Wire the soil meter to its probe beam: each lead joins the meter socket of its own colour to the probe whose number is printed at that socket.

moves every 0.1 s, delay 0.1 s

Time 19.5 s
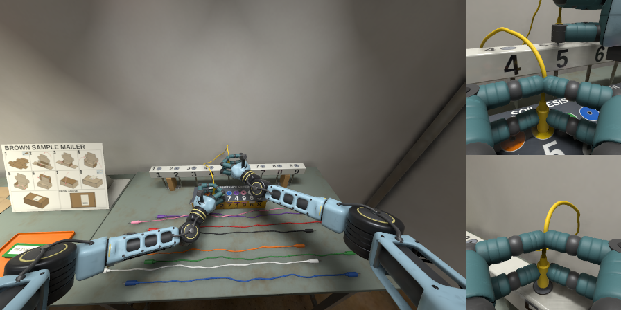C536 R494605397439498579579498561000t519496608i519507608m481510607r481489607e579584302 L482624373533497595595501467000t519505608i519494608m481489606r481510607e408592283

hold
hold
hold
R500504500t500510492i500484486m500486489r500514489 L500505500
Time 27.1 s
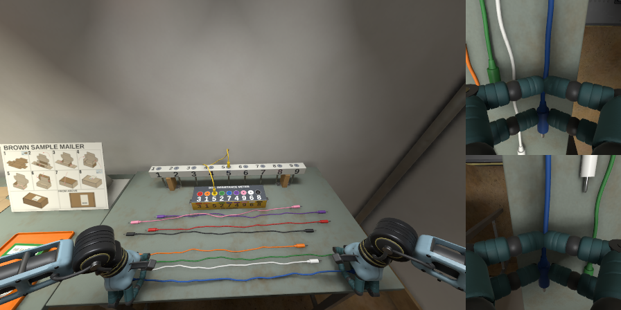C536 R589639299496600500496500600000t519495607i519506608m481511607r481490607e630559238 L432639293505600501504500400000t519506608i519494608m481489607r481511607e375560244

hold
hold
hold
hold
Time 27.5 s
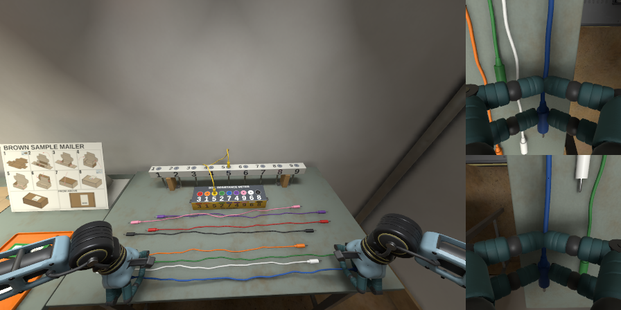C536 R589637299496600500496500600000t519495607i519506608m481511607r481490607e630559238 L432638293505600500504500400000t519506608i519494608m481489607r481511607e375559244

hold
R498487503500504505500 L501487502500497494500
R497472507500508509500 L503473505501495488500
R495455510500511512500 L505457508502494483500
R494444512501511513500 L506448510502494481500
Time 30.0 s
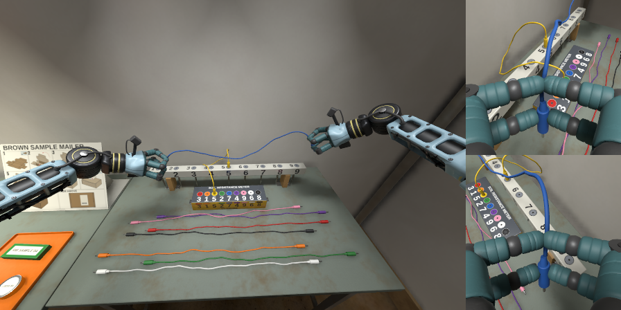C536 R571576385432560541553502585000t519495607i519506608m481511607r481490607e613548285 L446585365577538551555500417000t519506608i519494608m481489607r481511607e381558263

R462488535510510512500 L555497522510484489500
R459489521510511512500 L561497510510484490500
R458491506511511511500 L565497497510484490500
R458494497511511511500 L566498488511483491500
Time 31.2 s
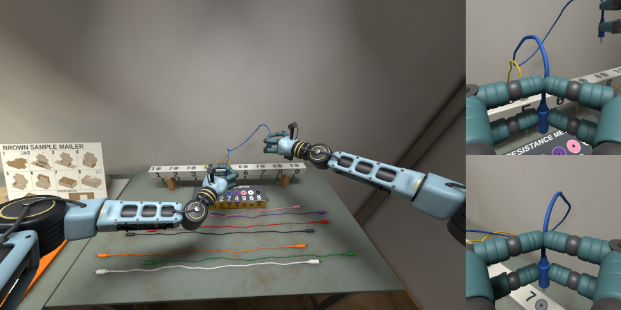C536 R536582396441515579580501560000t519495607i519506608m481511607r481490607e610559289 L497598368537500593593500463000t519506608i519494608m481489607r481511607e410570293

R497539504509515505500 L502541510501479500500
R496527506508514505500 L500528514500480500500
R497514504506510503500 L500515511499486500500
L499506505
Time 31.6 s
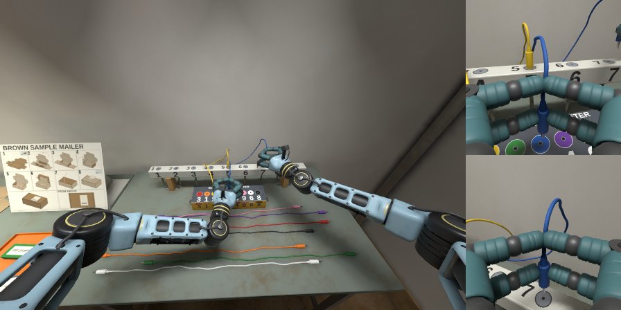C536 R535597397454502589589501546000t519495607i519506608m481511607r481490607e605575289 L498614371514499599599501486000t519506608i519494608m481489607r481511607e424582295

hold
hold
R499499499
hold
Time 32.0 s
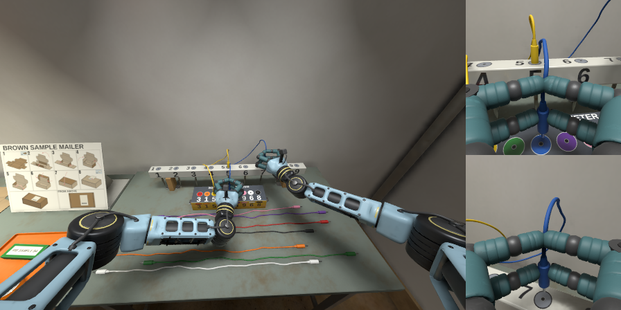C536 R535598398458499591591501542000t519495607i519506608m481511607r481490607e603577290 L498616372507500600600501493000t519506608i519494608m481489607r481511607e428584295

hold
R499499499
L499499500
hold
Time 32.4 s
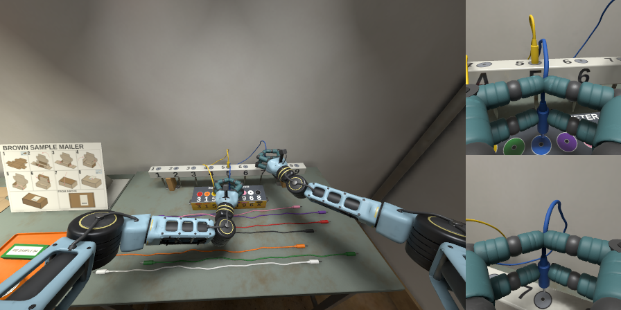C536 R535598398458499591591501542000t519495607i519506608m481511607r481490607e603577290 L498616373508500600600501492000t519506608i519494608m481489607r481511607e428584295

hold
L499499499
hold
hold
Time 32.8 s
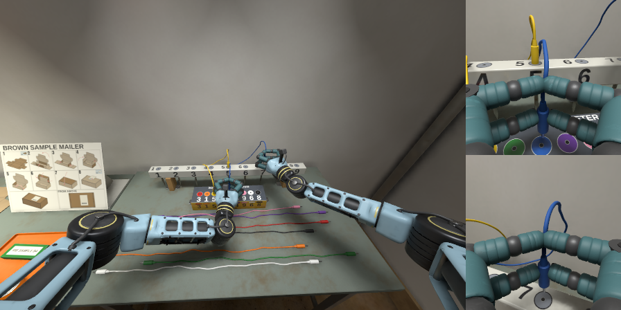C536 R535598398458499591591501542000t519495607i519506608m481511607r481490607e603577290 L498616373508500600600501492000t519506608i519494608m481489607r481511607e428584295

hold
R499502498 L499503499
R498506498 L498507498501500500500
R498509498 L498510498
R498509499501500500500 L498510499
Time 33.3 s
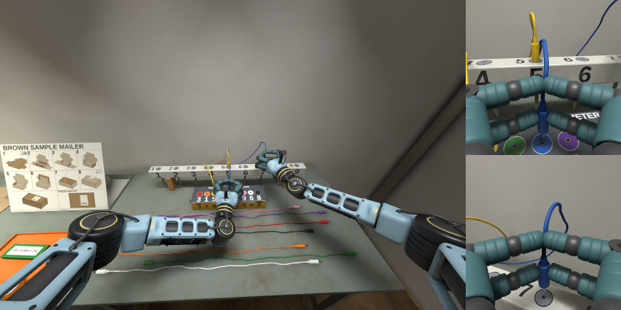C536 R534600398458499591591501542000t519495607i519506608m481511607r481490607e603578290 L497618373508499600600501492000t519506608i519494608m481489607r481511607e428585295

R499509499 L499509499
R499508499 L499508499
R499505499 L499505499
hold
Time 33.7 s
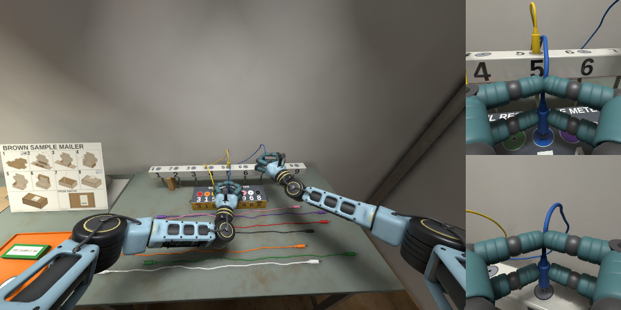C536 R534603398458498591591500542000t519495607i519506608m481511607r481490607e602580290 L497620373508499600600501492000t519506608i519494608m481489607r481511607e429586295

hold
hold
R499503499t500510493i500485487m500486489r500514489 L499504499t500490492i500515487m500515489r500486489
R499507499t500510492i500484486m500485488r500515488 L499507499i500516486m500515488r500485488
R499510499 L500510500
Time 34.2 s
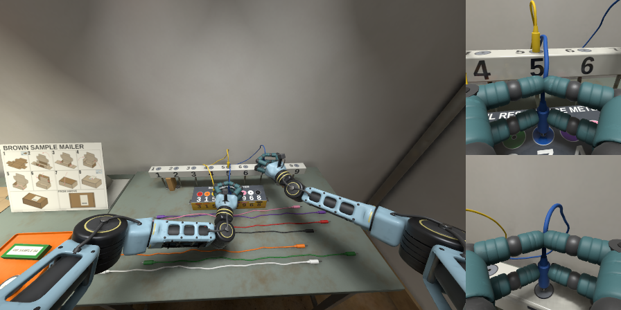C536 R534604398458498591591500542000t519495607i519506608m481511607r481490607e601580290 L497621373508499600600501492000t519506608i519494607m481489607r481511607e429586295

R499511500t500510492 L500510500t500489491m500515487
R499512500 L500512501r500485488
R499513501 L499513501
L499511501
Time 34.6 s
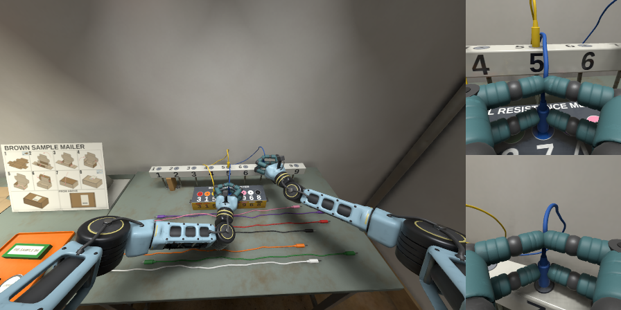C536 R534606399458498591591500542000t519495607i519506608m481511607r481490607e600582292 L497623374508499600600501492000t519506608i519495607m481489607r481510607e431588295

Ri500484485
Rr500515487
R500509501m500485487 L499509501t500491493i500514489m500513490r500487491
Lt500492495i500511491m500510493r500490493
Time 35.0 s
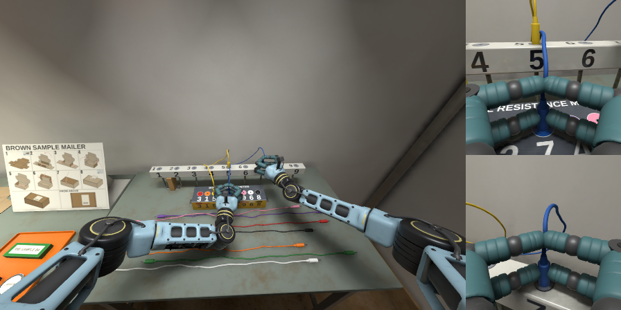C536 R534606400458498591591500542000t519495607i519506608m481511607r481490607e600582293 L497624375508499600600501492000t519506608i519495608m481490607r481510607e431588296

Lt500494496i500509494m500508495r500493495
R499506500t500508493i500486487m500486489r500514489 L499506501t500495497i500507495m500506496r500494496
R499501499t500501497i500494494m500493495r500507495 L499501500t500501499i500500498m500502499r500498499
R499499498500500500500t500492501i500506500m500502501r500497501 L499498499t500507500i500493500m500496501r500504501
R499498498t500489502i500510502m500505502r500494502 L499498498t500510501i500490501m500495502r500506502
R500498496t500489502i500511502m500505502r500494502 L499497497t500509501i500490501m500494502r500506502
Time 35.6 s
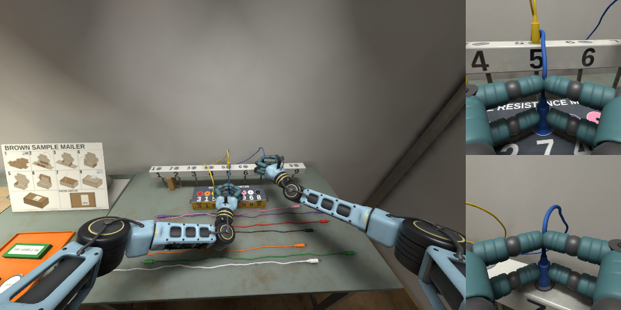C536 R534606399458499591591500542000t519493607i519507607m481512607r481489608e600581291 L497624373508500600600501492000t519508608i519492608m481489607r481511607e430588295

R501496493t500494501m500505501r500495501 L499496494t500504501i500494501r500505502
R503495487499497499500t500498500i500503500m500502500r500498500 L499496487499503500500m500498501r500502501
R506496481495493497500t500501500 L498497480495510501500
R509492475491488495500t500501500i500499500m500499500 L498491475492517501500r500499500
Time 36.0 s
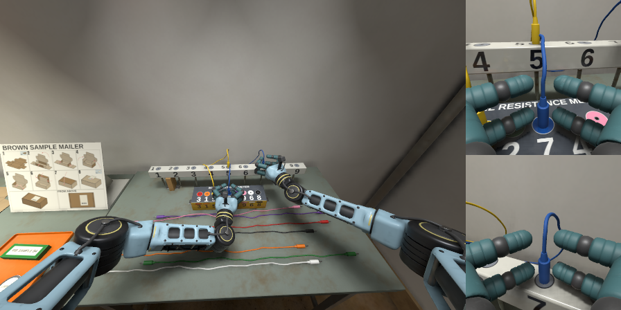C536 R535606396458499591591500542018t519483609i519517609m481517609r481483609e602581289 L497623371508500600600501492016t519516609i519484609m481483609r481517609e429587294

R511486471489486494500 L498480472491521502500m500501500
R510477469488485493500 L499466473493523502500
R508470472489484492500 L500454477495524502500
R507467474489484491500 L497449483496525501500
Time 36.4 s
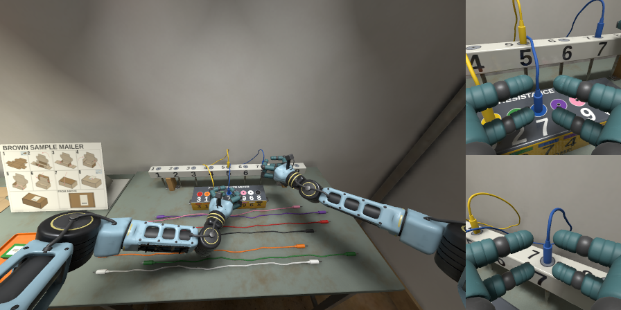C536 R539601386444514582583500556016t519484609i519516609m481516609r481483609e614569282 L497616361532510594595501468016t519516609i519484609m481484609r481516609e411576292

R508468475489484491500 L490448486496525501500
R509473473488485490500 L479454487496525502500
R510481471489485489500 L467463485495525503500
R511490469489485489500 L457474483495524505500
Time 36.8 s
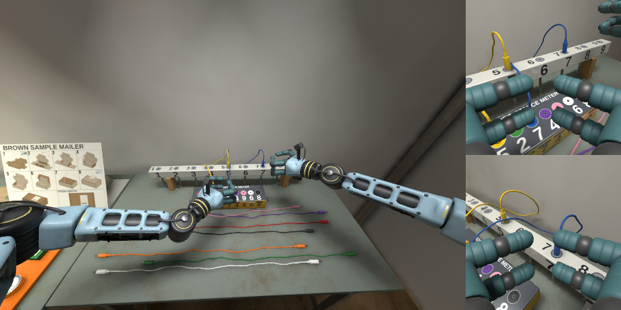C536 R541593379434528570573500569016t519484609i519516609m481516609r481483609e619560278 L495602357554515583584500445016t519516609i519484609m481484609r481516609e399564287

R513497469489485488500 L451484483494524506500
R513503469490486488500 L448492483493523508500
R513506471490486487500 L446500484491522510500e474509453
R512510471491486486500 L445504484491520513500
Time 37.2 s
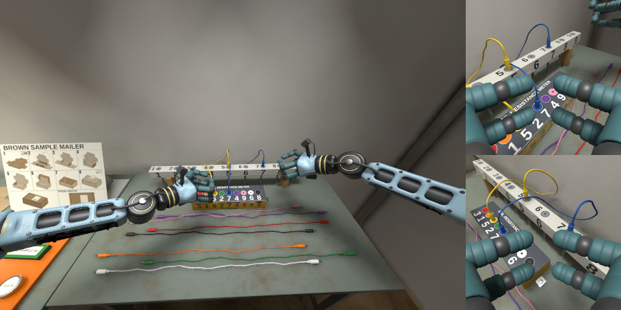C536 R546592367429547552559500581016t519484609i519516609m481516609r481483609e623556272 L479595350575525561563500422016t519516609i519484609m481484609r481516609e382559266

R512511472491487486500 L445506485491519515500
R512513473491487485500 L445507485491517516500
R513514473491488485500 L446509485491516517500
R513515473492488484500 L446511485492515518500
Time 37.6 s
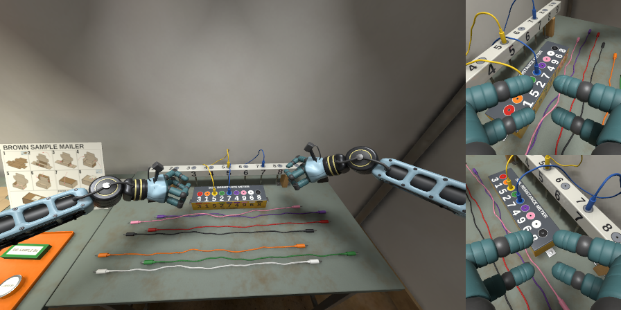C536 R550595359430561538548500588016t519484609i519516609m481516609r481483609e624555270 L463597346580541543547501412016t519516609i519484609m481484609r481516609e379559258

R513517473492489483500 L447513485492514519500
R513518473493489483500 L447514485492513521500
R513520474493489483500 L447516485493512522500
R514523474494489482500e499496501 L448519485494511523500
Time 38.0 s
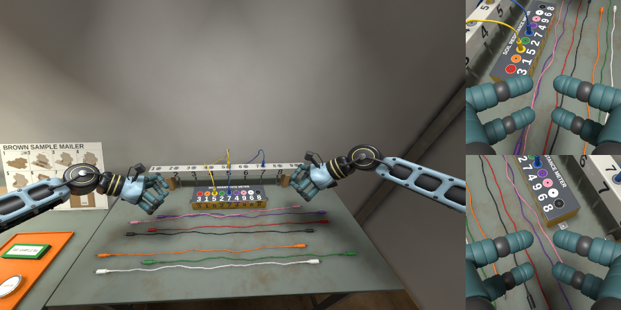C536 R555602349441577522534500594016t519484609i519516609m481516609r481483609e624554269 L443603339574564524530501405016t519516609i519484609m481484609r481516609e378557254

R515526475494490482500e498496502 L449523485494510523500
R515530476495490482500 L451528485494509523500
R516535477495490482500 L454533486495508524500
R516541481496490482500 L460539488496508524500
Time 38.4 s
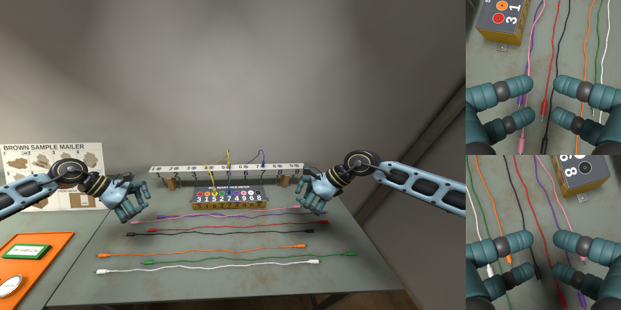C536 R560612340456589510522500597016t519484609i519516609m481516609r481483609e624554269 L426611334557581511519500402016t519516609i519484609m481484609r481516609e377557254

R515547485497490482500 L469547490497507525500
R514549489497490482500 L477550491497507525500
R513547492498489482500 L484549493498506525500e506504518
R511541494499489482500 L488542494498506525500e507503519
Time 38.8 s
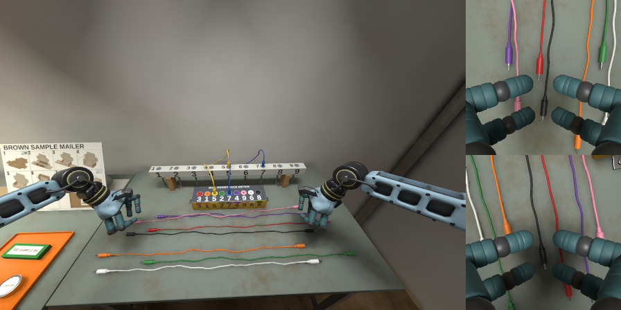C536 R566628335475597503510500599016t519484609i519516609m481516609r481483609e622556274 L415627330533594504510500401016t519516609i519484609m481484609r481516609e378558257

R509533495500489482500 L491534495499506525500e507502518
R506522495500491486500 L494523496500505520500e506502515
R503511497500494491500 L497512498500503513500
R501504498
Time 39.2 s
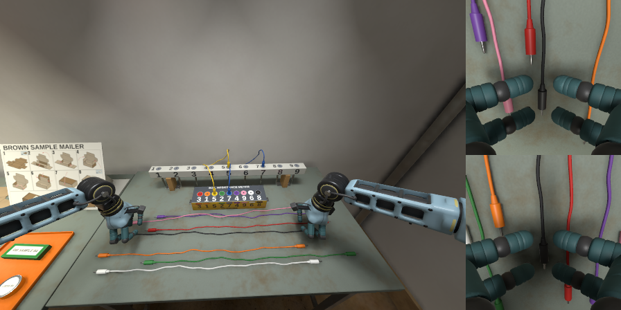C536 R569638334492600500499500600016t519484609i519516609m481516609r481483609e619557278 L412638329509600501504500400016t519516609i519484609m481484609r481516609e380559261

hold
hold
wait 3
L501500498
hold
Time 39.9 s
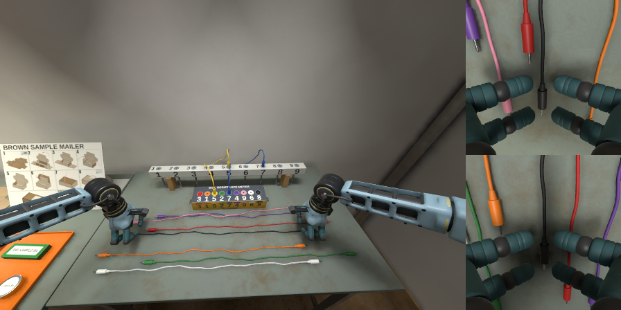C536 R569639334495600500497500600016t519484609i519516609m481516609r481483609e619557279 L412639329504600500503500400016t519516609i519484609m481484609r481516609e380559262

hold
hold
R500508500500501500500 L500508500
R500516500500502500500 L499516501
R500522500 L499521501
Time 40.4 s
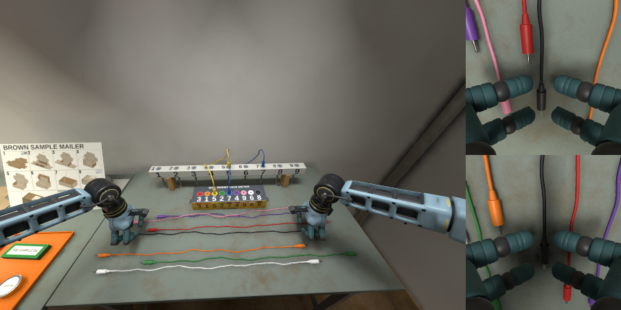C536 R569640334495600500497500600016t519484609i519516609m481516609r481483609e618558280 L412641329504600500503500400016t519516609i519484609m481484609r481516609e381559263

R500522500e494505508 L499521501
R500520499 L500519500
R500516499 L500516499
R501511499 L500510498
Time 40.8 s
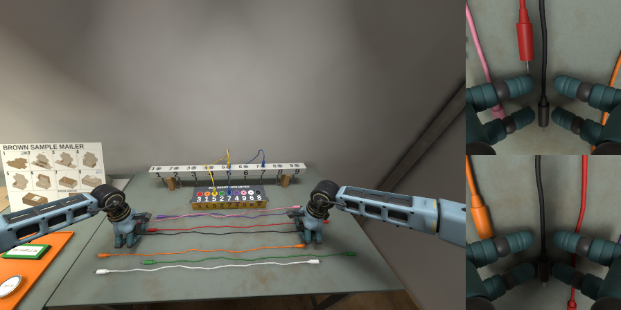C536 R569648334495600500498500600016t519484609i519516609m481516609r481483609e616560282 L411648329504600500503500400016t519516609i519484609m481484609r481516609e382561265

Rr500500501
Rt500505500i500495500m500496501r500503501 L500506499t500495500i500505500m500504501r500496501
Rm500497502r500503502
Rt500505500i500495500m500497502r500503502 Lt500495500
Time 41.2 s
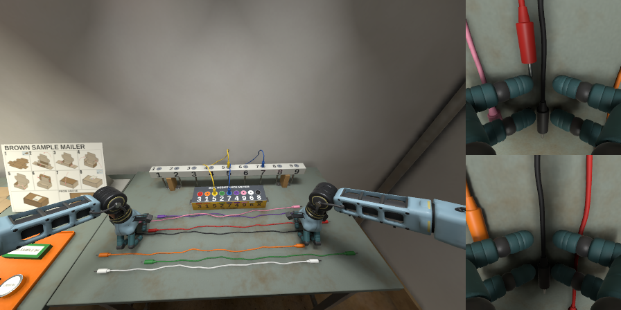C536 R569649335496600500499500600011t519486609i519514609m481514607r481485607e616560283 L411649330504600501503501400012t519513609i519485609m481486607r481513607e382562266

Rt500504501i500496501m500502502r500503502 Lt500496501i500504501m500498502r500502502
Rt500504501i500496501r500498502 Lt500496501i500504501
Rt500505501i500495501 Lt500496501i500504501
Rt500505500i500495500 Lt500496501i500504501
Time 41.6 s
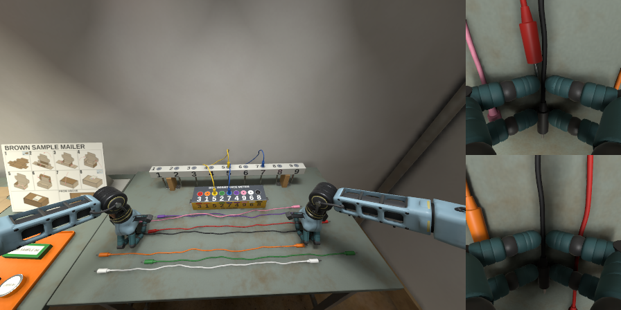C536 R569649335496600500499500600001t519492609i519509609m481513607r481488607e616560283 L411649330504600501503501400001t519508609i519490608m481487607r481512607e382562267

Rt500505500i500495500 Lt500495500i500504500
Rt500502498i500497498m500499500r500501500 Lt500499500i500505500
R500505499t500505496i500492494m500493497r500507497 Lt500498498i500503498m500502500r500498500
Rt500508493i500487490m500488493r500512493 Lt500495496i500508494m500507497r500493497
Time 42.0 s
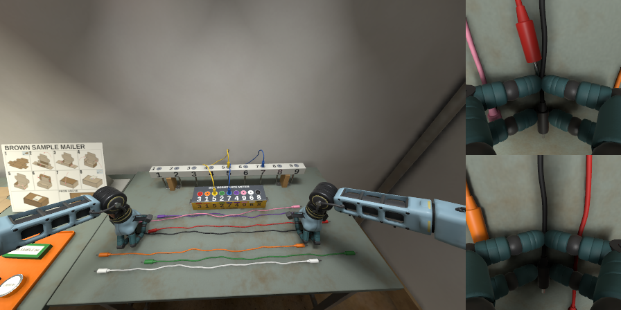C536 R569649335495600500498499600000t519494609i519508609m481513607r481487607e616560283 L411649330504600501503501400000t519505609i519491609m481487607r481513607e382562266

Rt500509493i500486489m500488492r500512492 Lt500492493i500513490m500512493r500488493
R500500499m500489493r500511493 L500501499t500491493i500513489m500512492r500488492
R500493499t500508494i500487490 L500494499t500492494i500513490m500511493r500489493
R500485499 L500485499
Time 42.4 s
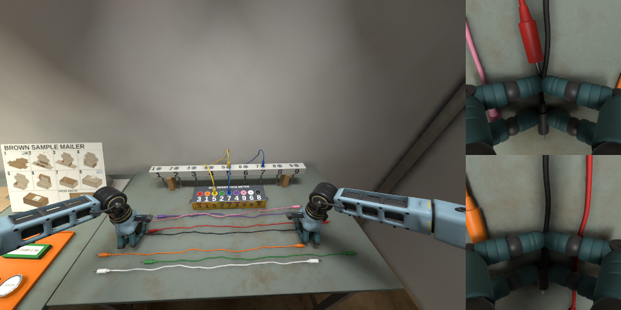C536 R569649335496600500499500600000t519495608i519507608m481511606r481489606e616560283 L411649330504600501503501400000t519505608i519492608m481489606r481511606e382562266

R499476498 L501476499500500499500
R499472498 L501472498
R498473498 L502473498
R498479499 L502479499
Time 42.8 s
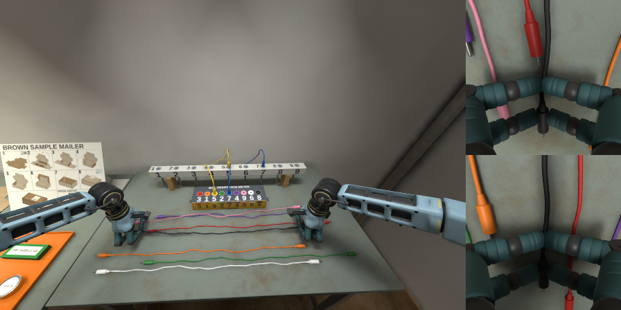C536 R569643334495600500499500600000t519495608i519507608m481511607r481489607e618558280 L412643329505600500503500400000t519505608i519493608m481489607r481510607e381560263

R499488499 L502488499
hold
hold
hold
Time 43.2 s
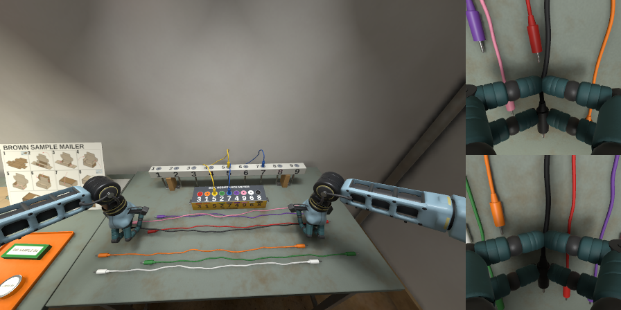C536 R569637334495600500498500600000t519495608i519507608m481511607r481489607e618557279 L412638329505600500503500400000t519505608i519493608m481489607r481510607e380559262

hold
hold
hold
R501501500
hold
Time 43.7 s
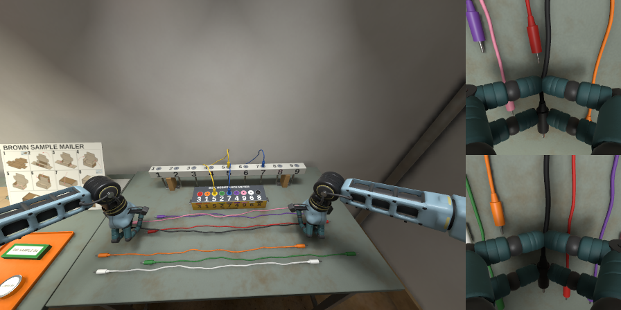C536 R569637334495600500498500600000t519495608i519507608m481511607r481489607e618557279 L412638329505600500503500400000t519505608i519493608m481489607r481510607e380559262

hold
hold
R501486502500505504500 L504486501500498494500
R503470504501509508500 L509472503501497487500
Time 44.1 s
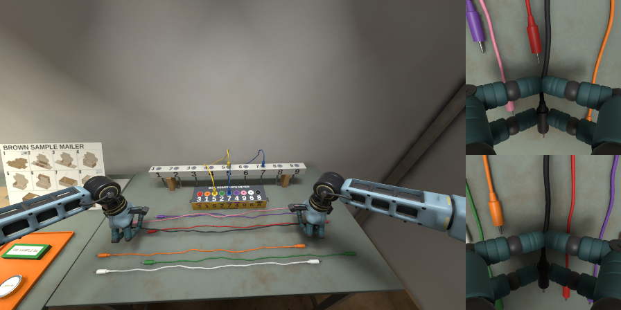C536 R569638334495600500499500600000t519495608i519507608m481511607r481489607e618557279 L412638329505600500503500400000t519505608i519493608m481489607r481510607e380559262

R505452508501513511500 L515455505501495482500
R507442509501514511500 L519445506501495481500
R508435512501514511500 L522438508502495480500
R509433514502514512500e505486488 L523437510502496480500
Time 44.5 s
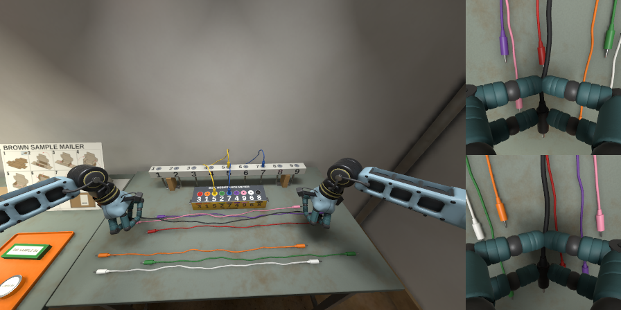C536 R570619338482598503515500599000t519495608i519507608m481511607r481489607e622553273 L419620332527596503510500400000t519505608i519493608m481489607r481510607e379556259

R510434521502514512500e503490493 L525439515502496480500e502489504
R510437529503513512500e498487502 L527443521502495480500
R511444540503513512500e492486513 L530450529503494480500
R511450549504513512500 L531459535503494480500
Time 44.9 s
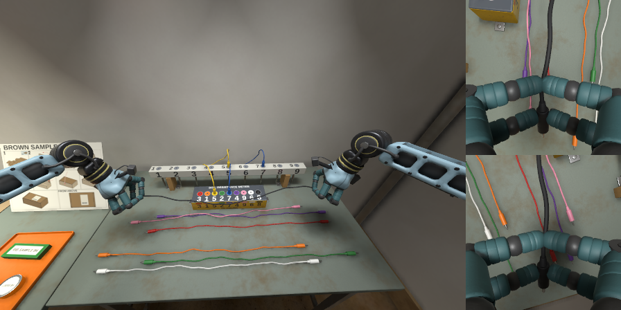C536 R573600346471595509529500596000t519495608i519507608m481511607r481489607e623550271 L427602338545589507514501401000t519505608i519493608m481489607r481510607e379553260

R511459556505513512500 L531468540503494480500
R511465560506513512500 L530475543504494480500
R511473563507513512500 L530482545505493481500
R510478565507513512500 L531488546506493481500
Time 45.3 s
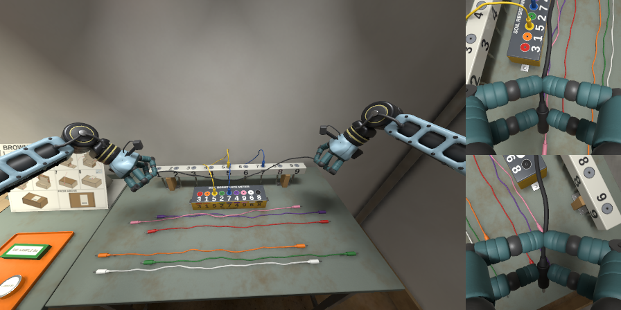C536 R576585365459590518543501590000t519495608i519507608m481511607r481489607e618546279 L437591351564576514521500402000t519505608i519493608m481489607r481510607e383552268

R508482565508513511500 L537491545506492481500
R505483564509512511500 L544493543506492482500
R500484556510512511500 L551494537506491482500
R495485546510512511500 L557494529507491482500
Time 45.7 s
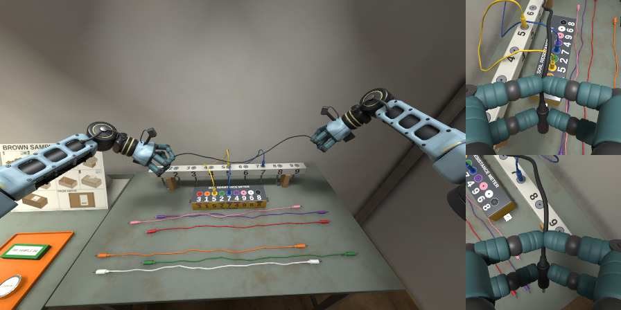C536 R579578387451581531555501583000t519495608i519507608m481511607r481489607e606545292 L451587367577560524529500404000t519505608i519493608m481489607r481510607e390555278

R490487534510512511500 L561495520507490482500e515514515
R487488525511512511500 L564495512508489483500
R485490516511511511500 L566496505508488484500
R483491509511511511500 L567497500508488484500
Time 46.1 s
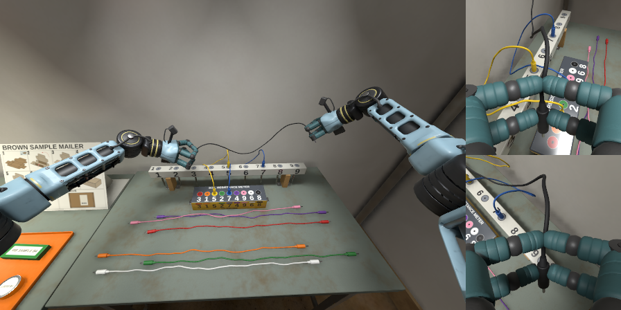C536 R575574399446570547566501575000t519495608i519507608m481511607r481489607e598546298 L471585375583541537540501408000t519505608i519493608m481489607r481510607e395560283

R480492502512510511500 L567498495509488485500
R478494497512510511500 L566499492509487486500
R477495493513509511500e526506477 L566500489509487487500
R477497492513509511500e522507479 L566501487509486487500
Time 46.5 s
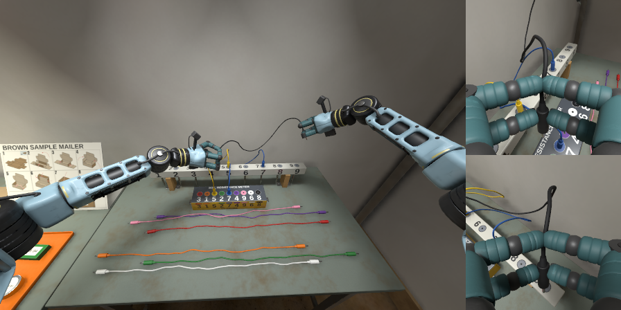C536 R568571401444554563575500566000t519495608i519507608m481511607r481489607e608550290 L497584375582521554555501416000t519505608i519493608m481489607r481510607e401564288

R477500491513509510500 L566505486509485488500e538493526
R477505491513509510500 L565510485509484490500e546497527
R478514490513508510500 L561520485508482492500
R479524490514508510500 L554530485508481494500
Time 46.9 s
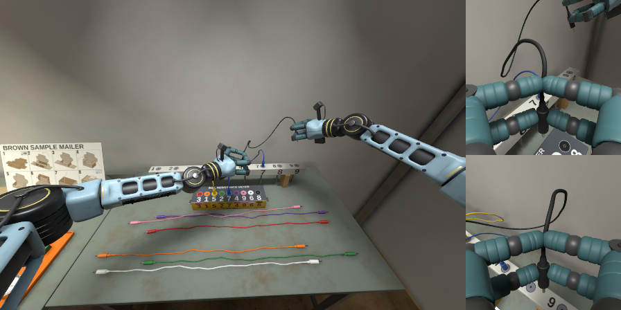C536 R561571400446539575581500558000t519495608i519507608m481511607r481489607e613551285 L516586372574506567567501426000t519505608i519493608m481489607r481510607e410563295

R484538490514508509500 L540543486506480496500
R487550491514507509500 L525554488505480497500
R491554493515507508500 L512559494503479499500
R492552497515507508500 L507556501502479500500
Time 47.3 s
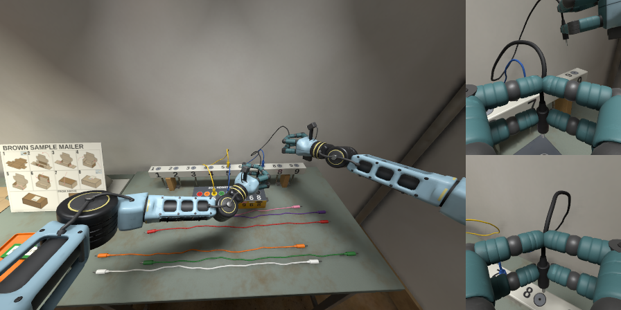C536 R556584397450520584586501551000t519495608i519507608m481511607r481489607e615555283 L529600370557498582582502443000t519505608i519493608m481489607r481510607e428572300

R494540502515508508500e485526515 L506544508500479501500
R495527504515508507500 L506530512498481501500
R496514504511506505500 L503516509498486501500
L501507504
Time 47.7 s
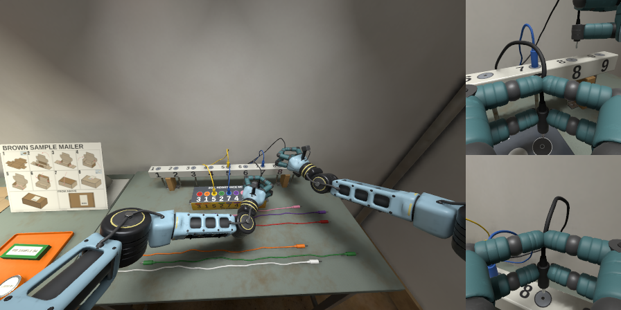C536 R555597398457501590590501543000t519495608i519507608m481511607r481489607e611563286 L530614373537499593593503463000t519505608i519493608m481489607r481510607e442584297

hold
hold
hold
hold
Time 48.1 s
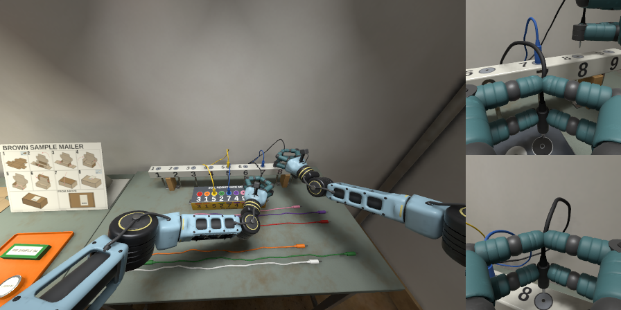C536 R554598399459498591591501541000t519495608i519507608m481511607r481489607e610565288 L531615374533499594594503467000t519505608i519493608m481489607r481510607e447585297

hold
hold
R498498498 L498499498
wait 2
L498499499
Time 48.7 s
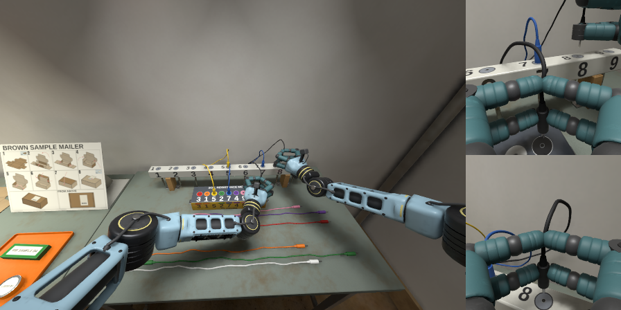C536 R554598399459498591591501541000t519495608i519507608m481511607r481489607e610565288 L530615374533500594594503467000t519505608i519493608m481489607r481510607e446586296

hold
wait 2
R499502498 L499503499
R499506498501500500500 L499506499
R499509498 L499509499
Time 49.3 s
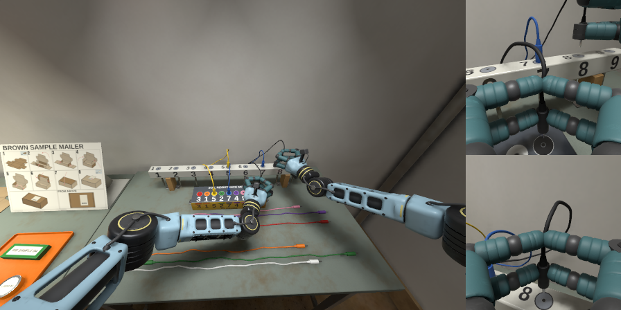C536 R554598399459498591591501541000t519495608i519507608m481511607r481489607e610565288 L530616374533499594594503467000t519505608i519493608m481489607r481510607e446586296

R499510499 L499509499
R499509499 L499509500
R498508499 L499508499
R498505499 L499505499
